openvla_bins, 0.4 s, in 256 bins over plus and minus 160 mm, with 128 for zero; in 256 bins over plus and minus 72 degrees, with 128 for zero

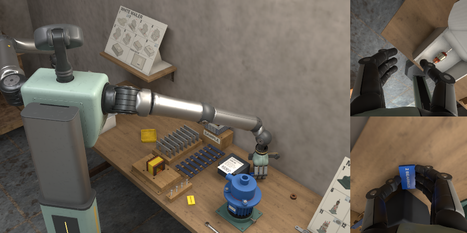R 414 290 1919, -1 82 58, 9 58 -81, 30, tips 0 -26 145, 23 22 147, 0 22 146, -23 22 146. L -649 -139 2229, 1 78 63, 100 6 -8, 50, tips 0 35 145, 23 -32 146, 0 -33 147, -23 -33 147. Base. Camera 2160, 2 -81 -58

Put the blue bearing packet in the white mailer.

132 113 117 128 128 128 29 128 130 128 128 127 128 128 127 128 128 128 128 128 128 128 128 128 128 102 128 128 128 128 128 128 128 128 128 128 128 128 128 128 128
